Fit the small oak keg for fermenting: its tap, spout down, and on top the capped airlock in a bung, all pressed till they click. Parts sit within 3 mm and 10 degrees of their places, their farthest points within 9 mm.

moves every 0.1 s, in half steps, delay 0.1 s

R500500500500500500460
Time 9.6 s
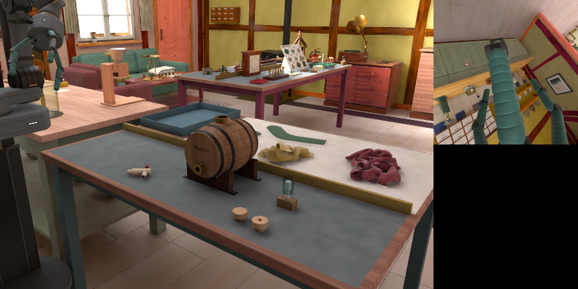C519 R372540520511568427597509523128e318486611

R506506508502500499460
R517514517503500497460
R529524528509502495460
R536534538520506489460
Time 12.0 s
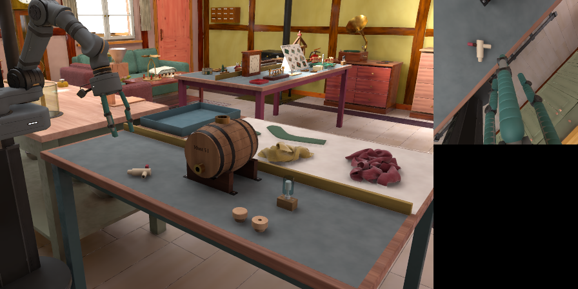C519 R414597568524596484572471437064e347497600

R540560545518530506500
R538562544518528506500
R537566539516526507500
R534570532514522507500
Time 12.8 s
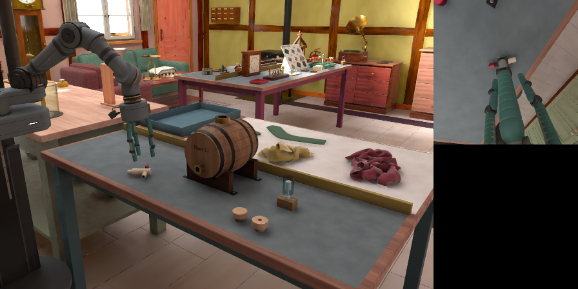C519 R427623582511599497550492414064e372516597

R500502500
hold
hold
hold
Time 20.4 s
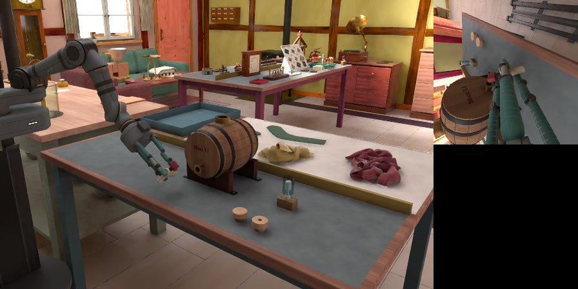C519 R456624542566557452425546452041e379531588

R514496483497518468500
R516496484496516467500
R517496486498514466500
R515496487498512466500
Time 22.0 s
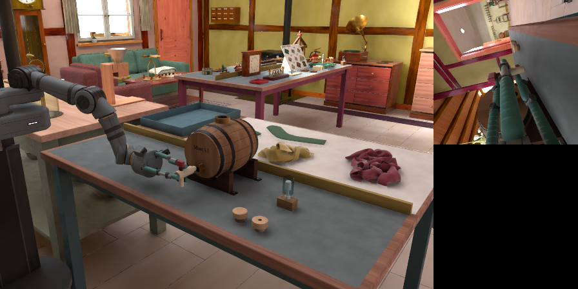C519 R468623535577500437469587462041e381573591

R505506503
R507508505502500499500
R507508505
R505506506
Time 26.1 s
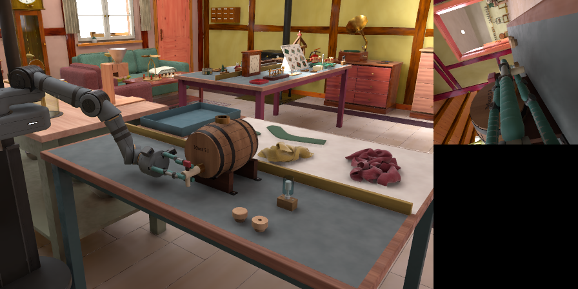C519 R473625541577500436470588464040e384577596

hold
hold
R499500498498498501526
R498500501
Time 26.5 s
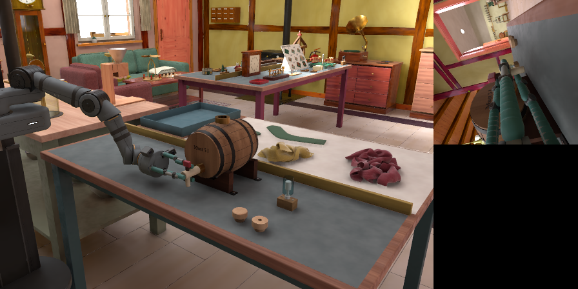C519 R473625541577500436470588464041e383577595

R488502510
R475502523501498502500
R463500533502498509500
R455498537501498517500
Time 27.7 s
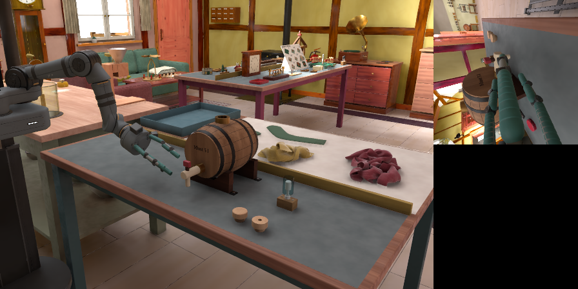C519 R455622555576539448438567460067e378541599

R473480517503482532500
R473478517501482530500
R474478516499480530500
R474478516499478530500
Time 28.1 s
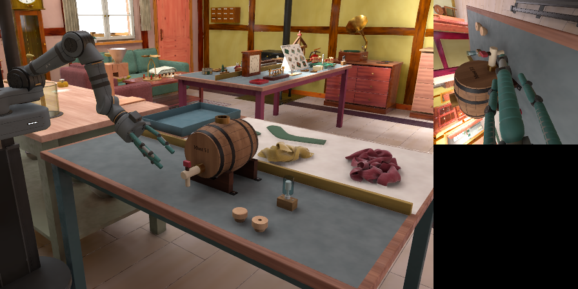C519 R449617559571557458430552452067e374524596

R471476516499478530500
R471476516499478527500
R471476516498476525500
R469478515495476525500
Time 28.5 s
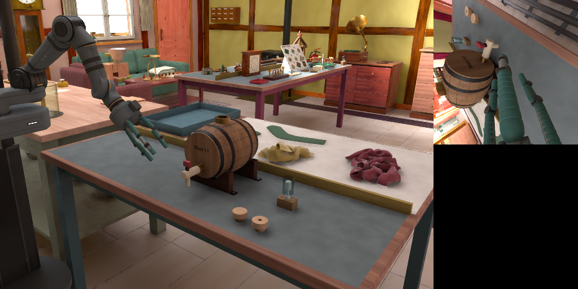C519 R443612563564570469430537439067e368511595

R469478515495474525500
R469480515495474525500
R469482515495474522500
R470484517495474522500e465486508
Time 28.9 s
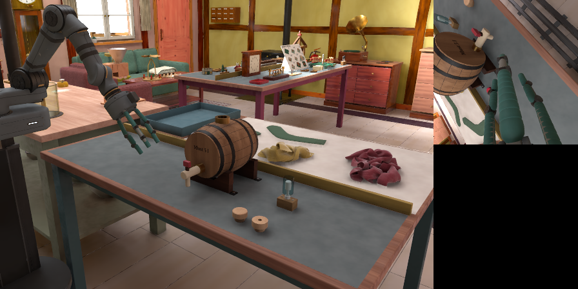C519 R435607566556580477438521424067e362502594

R469484515493474524500e464496516
R466484515492474522500e473496514
R464486509492474522500
R468486511494472521500
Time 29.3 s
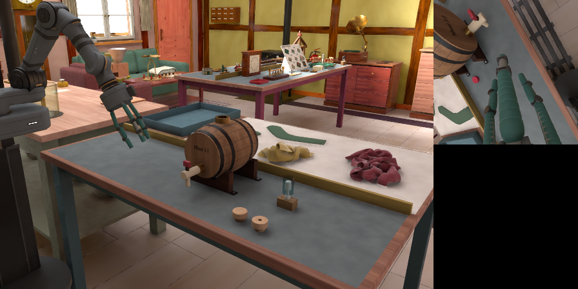C519 R428604570546587483453508412067e355499597

R469486513494474521500
R469484515495476519500
R471484516496480514500
R478486511496488508500
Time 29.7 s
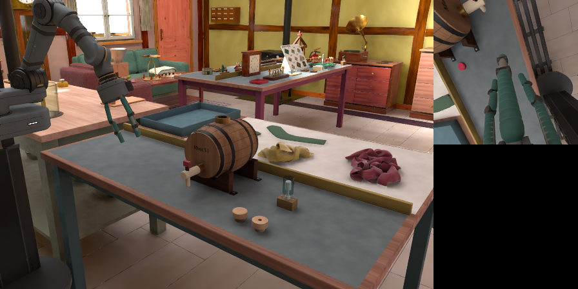C519 R421600573535593487471498404067e352496598

R488492507
hold
hold
hold
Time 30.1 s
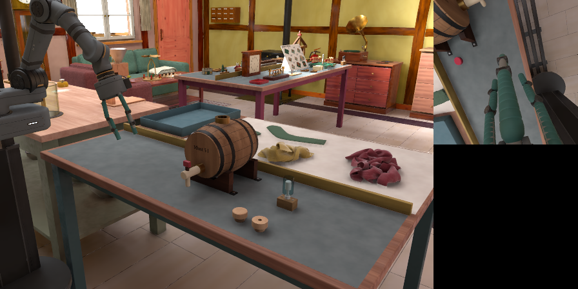C519 R418599575534593487474496403067e349494599

hold
B504500500
B511500500
B519500500
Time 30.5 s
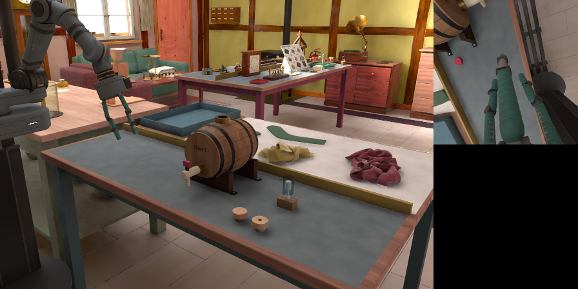C519 R419599574534593487474496403067e350494599

B527499500
B534499500
B541500500
B547499500
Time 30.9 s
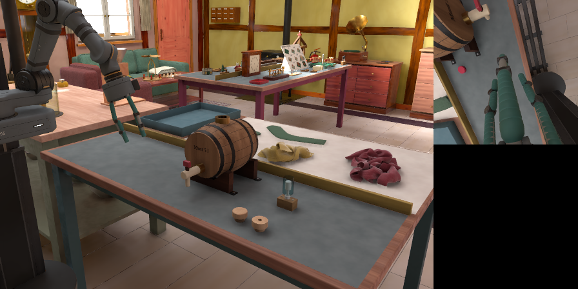C519 R429599566534593487474496403067e358494592

B553499500
R500500497 B557499501
B561498501
B565499500
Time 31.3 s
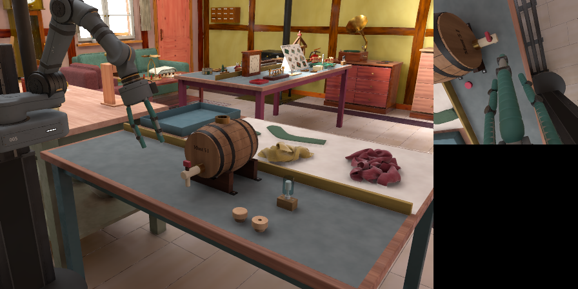C519 R448599550534593487474496403067e376494577

B568499500
B569498500
B569499500
B569499500
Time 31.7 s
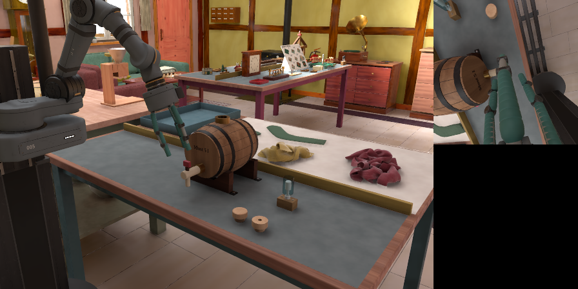C519 R471599531534593487474496403067e399494558

B569498501
B567499501
B564499500
B560498500
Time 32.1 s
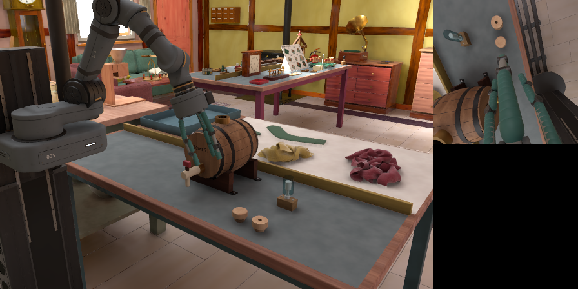C519 R495599512534593488475496403067e423494539

B555499500
B550499500
B545499500
B539500500
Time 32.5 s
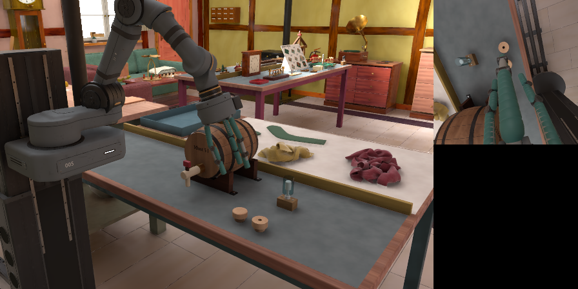C519 R513599497534593488475496403067e442494523

B532499500
B525499500
B517500500
B509500500
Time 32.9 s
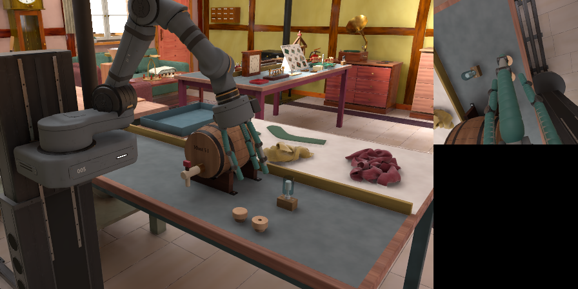C519 R524599488534593488475496403067e453494513

R500498503500500500500
R498498501
hold
hold
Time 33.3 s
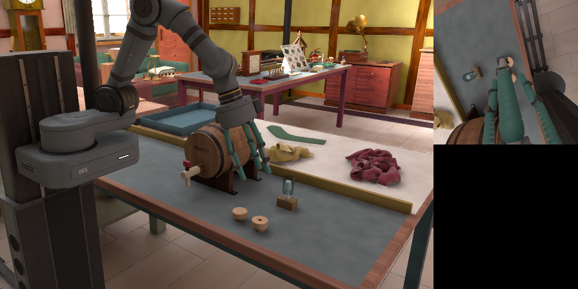C519 R524599488534593488475496403067e455494512

hold
R504514499500500503500
R509532498502500506500
R514556499506498513500
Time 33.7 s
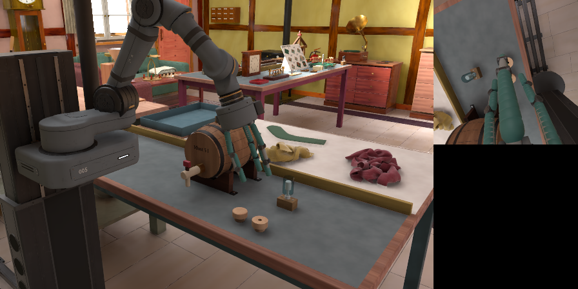C519 R525601487532594488475496403067e457495511

R516574497507496521500
R513580497508496522500
R506574501508498522500
R502556499506498516500
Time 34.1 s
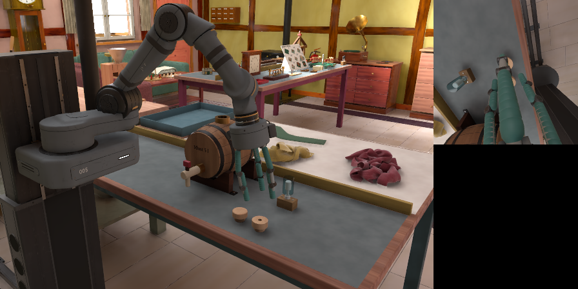C519 R528617487517598494477498403067e471504505

R502536499504498507500
R500516500
hold
hold
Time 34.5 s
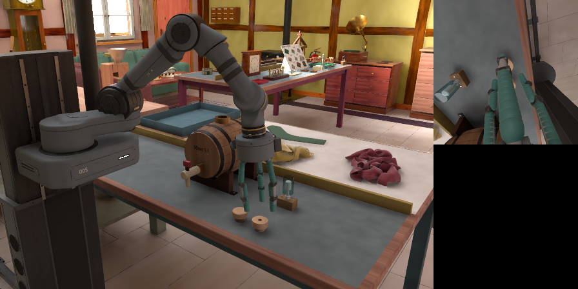C519 R528624487511599496478498402067e479510502

R500500500
R500502500501500502500
R500508500501502504500
R502518499504502507500
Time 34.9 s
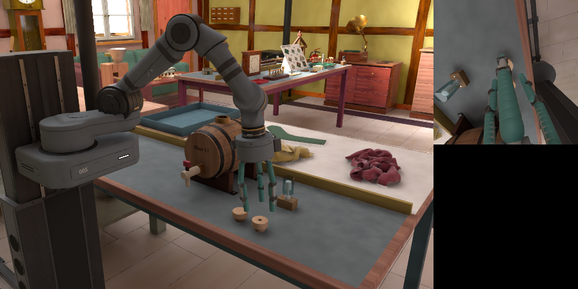C519 R528624487511599496478499402067e479510502

R503532500505504512500
R502542499506504513500
R502542499503504510500
R500536500502502506500
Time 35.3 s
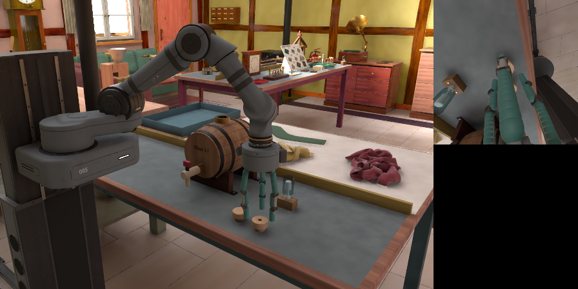C519 R528631487502600499475500403067e485516499

R500526503
R500520500
hold
R500502500
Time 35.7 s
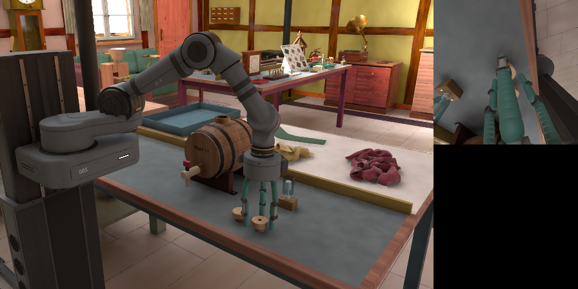C519 R528637487500600500475500403067e489521498

hold
hold
R500500500500500500460
R500500500500500500460
R500500500500500500460
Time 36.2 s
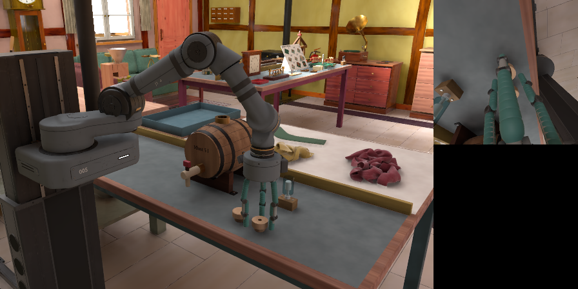C519 R528637487500600500475500403066e489521498

R500500500500500500460
R500500500500500500460
R500500500500500500460
R500500500500500500490
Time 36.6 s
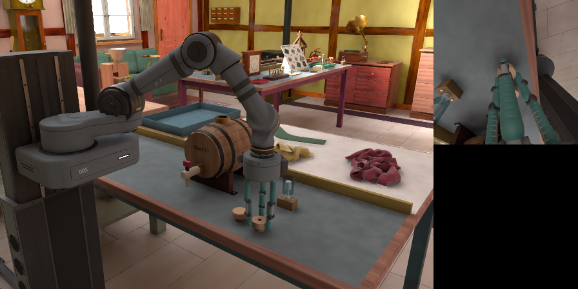C519 R528637487500600500475500403045e489521498

R500500500500500500490
R500500500500500500490
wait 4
R500484500
R499462506
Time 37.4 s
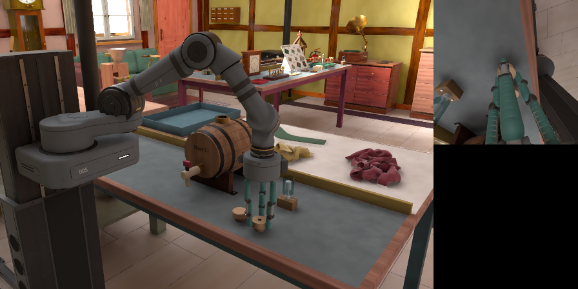C519 R528636487500600500475500403044e489521498

R494440521501500494500
R489424537500500487500
R486416553499500480500
R487416563501500476500
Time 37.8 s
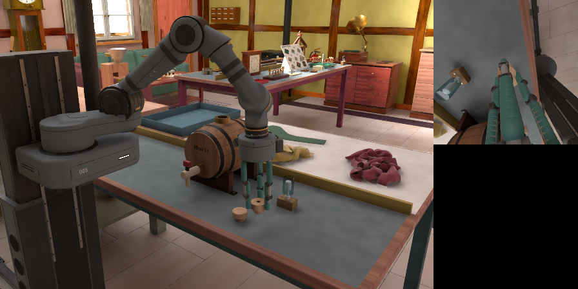C519 R527622493508600500475502403044e481511502

R486420568502500475500e411446558
R485424570501500476500
R483426574499500480500
R480428576501500486500
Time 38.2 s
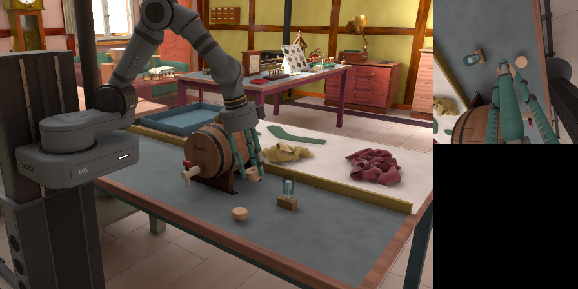C519 R524604508528596500476507403044e461498515

R481432578
R481436581500500500500
R479438585
R477440586
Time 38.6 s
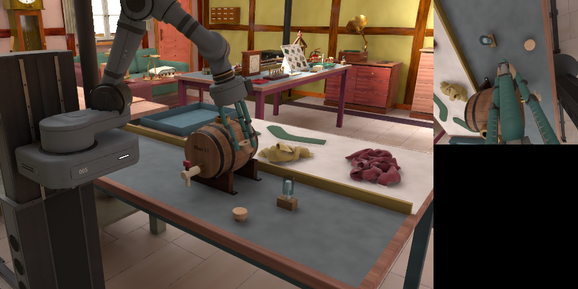C519 R519589525532595501476509403044e445491525

R476444587501500504500
R474448588502500512500
R476454590501500520500
R475460593500500526500
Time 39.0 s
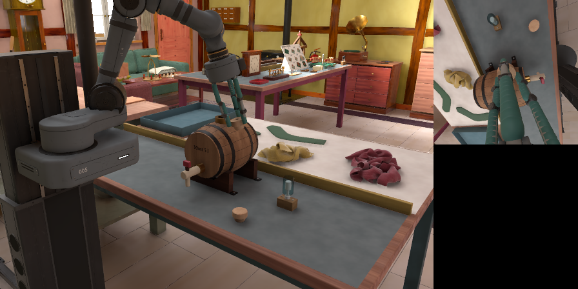C519 R513577545526596500475507403044e438490533

R472466595500500528500
R471474597500500528500
R472490595501500523500
R476506584501500517500
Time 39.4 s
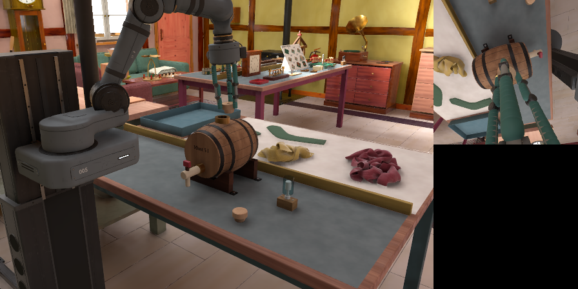C519 R506569566506600499474501403044e447494541

R485520554503498510500
R493528524
R499518506
R500506500500500500500
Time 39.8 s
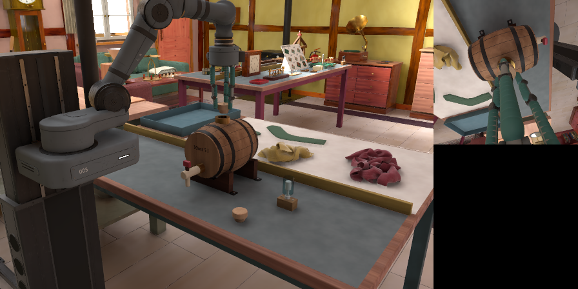C519 R503574576500600500475500403044e452498547

hold
hold
R496508501
R493516504
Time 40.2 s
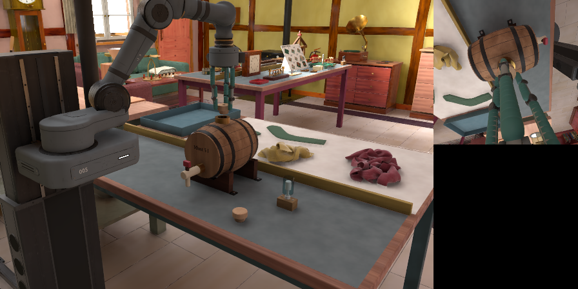C519 R503574576500600500475500403044e452498547

R495518504
R498518501
R500518497
R500516497
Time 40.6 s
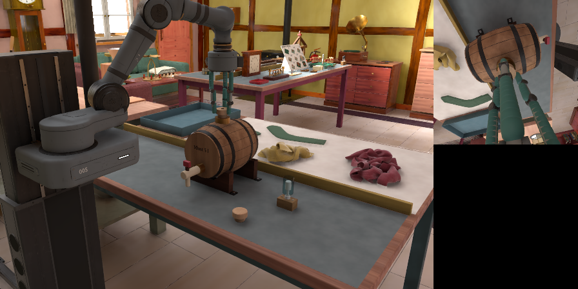C519 R502578577500600500475500403044e451498548

hold
R501510502
hold
hold
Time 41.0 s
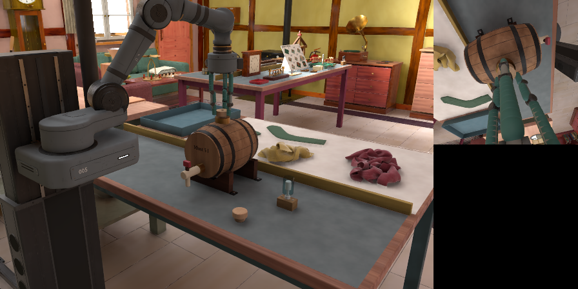C519 R502579576500600500475500403044e451498548

R501500502
hold
hold
hold
R501500502500500500510
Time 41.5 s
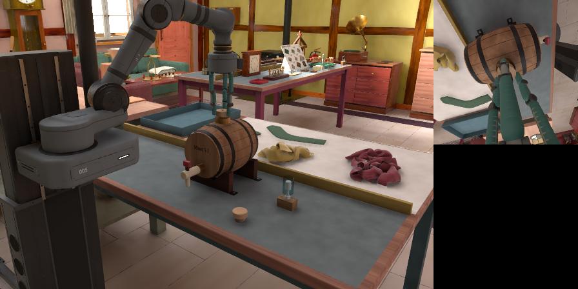C519 R502579576500600500475500403044e451498548

R501500502500500500509
hold
hold
hold
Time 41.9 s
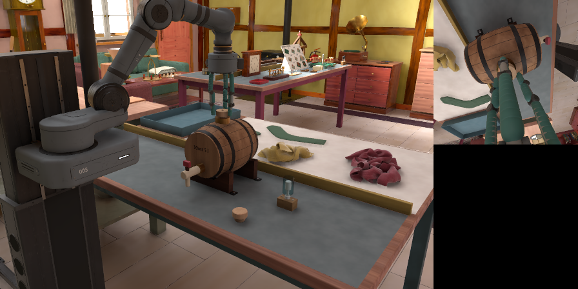C519 R502579576500600500475500403054e451498548

R499492498
R498484501
R498476501
R500476500
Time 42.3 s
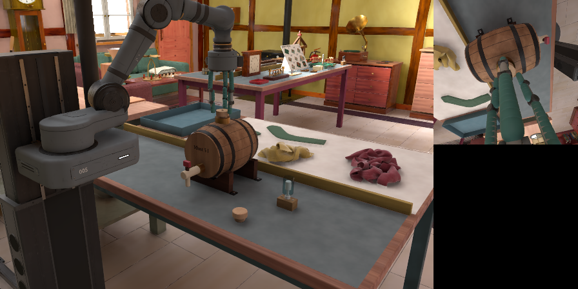C519 R502576577500600500475500403054e451498548

R500484500
hold
hold
R500500500500500500467
